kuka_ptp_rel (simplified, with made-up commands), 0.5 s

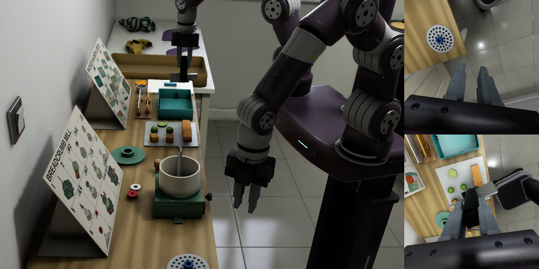R joints 55 26 12 94 -1 48 -126, 301 -536 282, -1 -1 -100, -95 32 0, 25. L joints 10 9 30 104 0 37 36, 396 247 251, -1 0 -100, -71 70 1, 23. Torso joints 832. Base. Camera 788 969 869, -31 -82 -48, -94 32 7

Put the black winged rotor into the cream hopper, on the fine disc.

R: PTP_REL {A1 -14.54, A2 -10.45, A3 3.55, A4 12.16, A5 -0.24, A6 -5.24, A7 -5.13}
R: GRIP(15.3)
